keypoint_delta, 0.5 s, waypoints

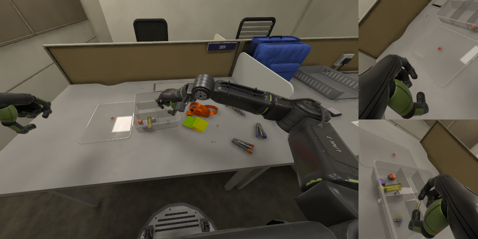R -61 365 409, -23 96 14, -83 -27 49, 12, tips 17 28 107, 18 65 108, 6 44 64, -10 42 58, -22 42 52. L -435 280 254, 0 100 0, -8 0 -100, 17, tips 17 -24 107, 17 -69 107, 7 -43 74, -10 -40 66, -22 -39 60. Base. Head -6 46. Camera 440, 0 72 70, 100 0 0

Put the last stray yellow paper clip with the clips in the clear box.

R501541500491496507511502495t501503498i501496498m500500500r500500500l501499501 L501499499499501496500501505t500500500i500500500m500500499r500501500l500500500 B500500500 E500500
